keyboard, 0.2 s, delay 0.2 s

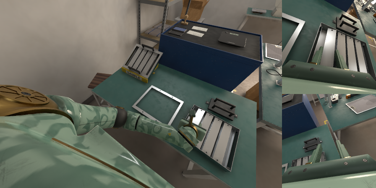R 532 344 95, 57 58 59, 72 0 -70, 46. L 296 536 218, 61 58 54, 76 -21 -62, 37. Base. Head 35 52. Camera 573, 0 79 62, 100 0 0

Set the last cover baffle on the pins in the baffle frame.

R> x1 L> z11
